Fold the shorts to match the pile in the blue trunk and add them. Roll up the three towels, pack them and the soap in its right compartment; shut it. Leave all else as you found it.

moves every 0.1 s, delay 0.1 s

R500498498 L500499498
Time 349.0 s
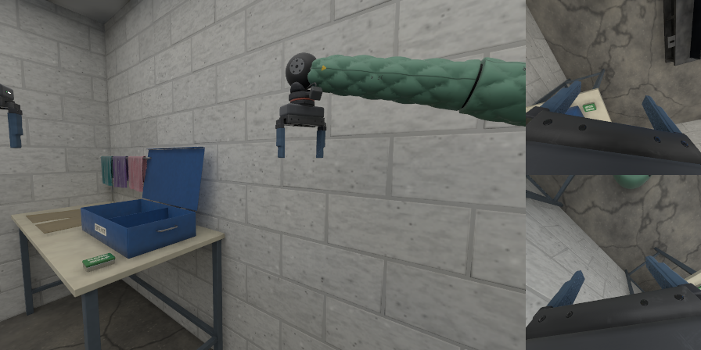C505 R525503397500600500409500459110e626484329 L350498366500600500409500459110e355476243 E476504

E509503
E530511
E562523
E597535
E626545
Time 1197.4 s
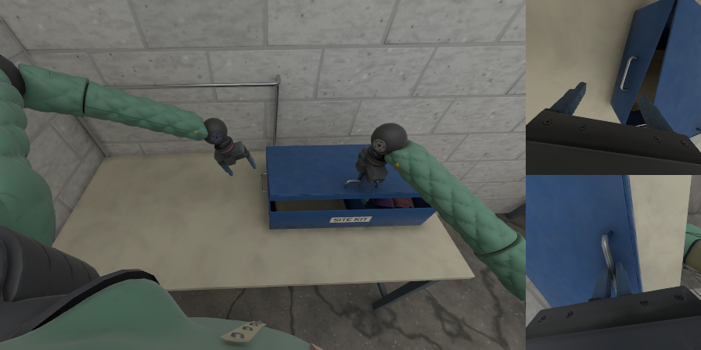C550 R586654372499600507502507400010e653632264 L478668398538593502592462503093e358553355 E520549

R500459521e509460531 L471481482
R500460524e504464531 L471479481500500500508
R500464525e501468529 L472480482
R500467526e500466529 L474481483
R499472525e498472525 L484488489
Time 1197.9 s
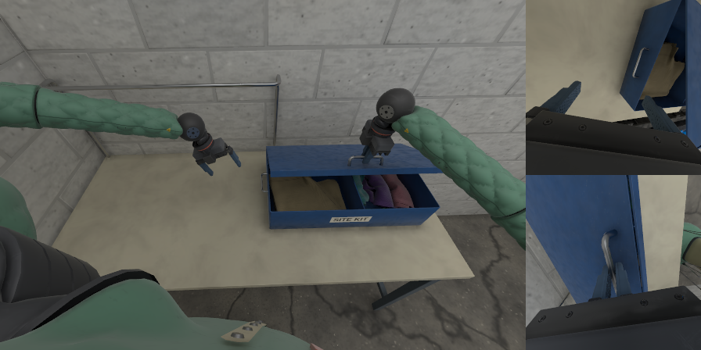C550 R586635383500600507502507400010e658613279 L463658390538593502592462503110e340554339 E520549

R500477523e494481522 L494494495
R500483518
R500488514
R500493509e496494509
R500497506e499491507
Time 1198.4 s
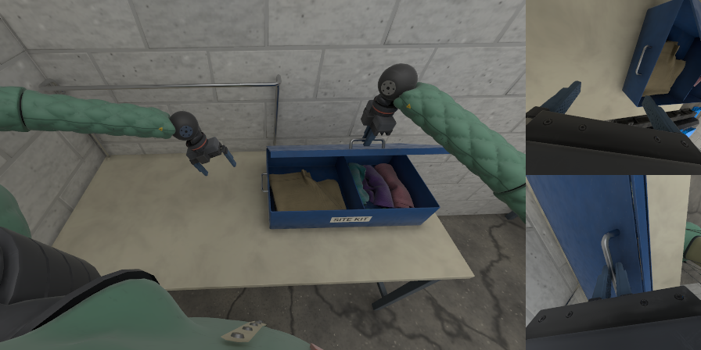C550 R586625392500600507502507400010e657603288 L460656388538593502592462503110e337554334 E520549

Re500494504
hold
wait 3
L501499499
hold
L502499499
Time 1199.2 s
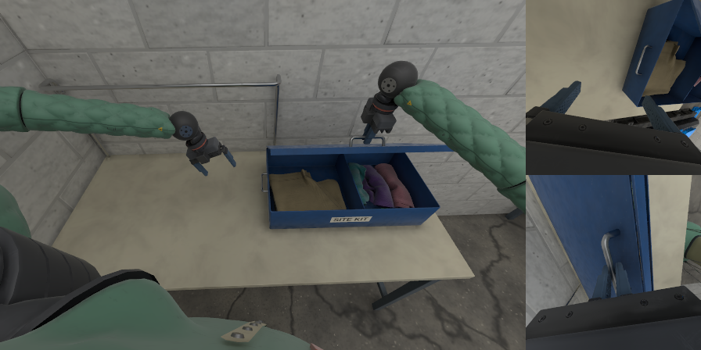C550 R586624393500600508502508400010e658599289 L460656388538593502592462504110e336554333 E520549

hold
hold
hold
R500504499
R500506497
R500511492
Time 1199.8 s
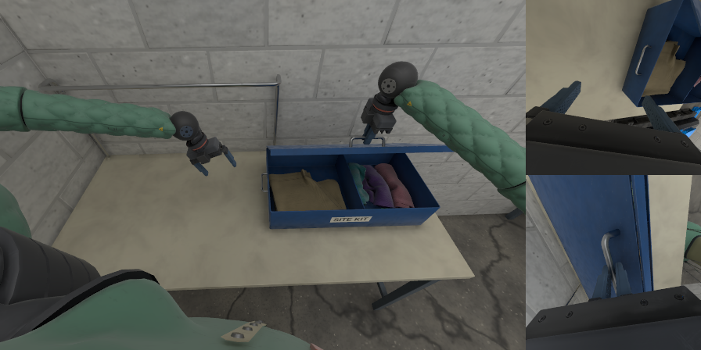C550 R586625392500600508502508400010e658600288 L460656388538593502592462504110e337554334 E520549

R500515488
R501522483
R501527480
R501532477
R501536477
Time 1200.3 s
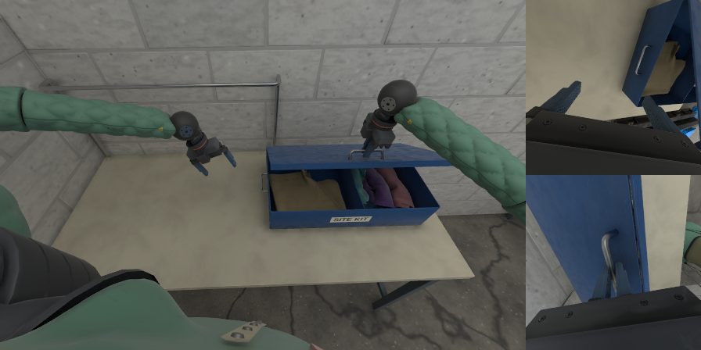C550 R586634384499600508502508400010e661604282 L460656388538593502592462504110e337554334 E520549

R501537478
R501537480
R501539482
R501538484
R501537486
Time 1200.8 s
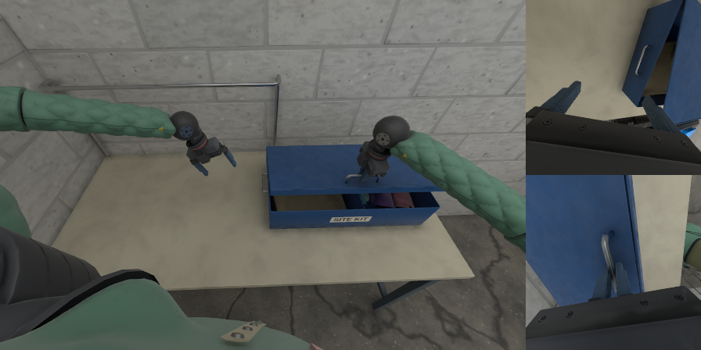C550 R586654373499600508502508400010e663612270 L460656388538593502592462504110e336554334 E520549

R501533489
R500529491
R500526493 L500498498
R500521495
R500517496
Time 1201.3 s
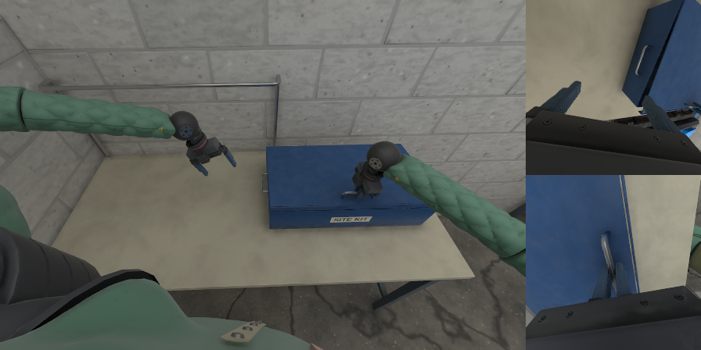C550 R586671368499600508503508400010e663619263 L460656388538593502592462504110e336553333 E520549

R500511497
R500507498
R500503498
R500500498
hold
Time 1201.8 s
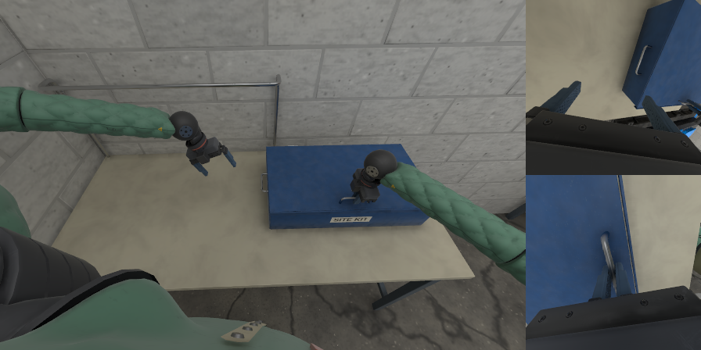C550 R587676367499600508503508400010e662622261 L460656388538593502592462504110e336553333 E520549

hold
R500500499500499500510
hold
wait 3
R501499498
R501499498500500500520
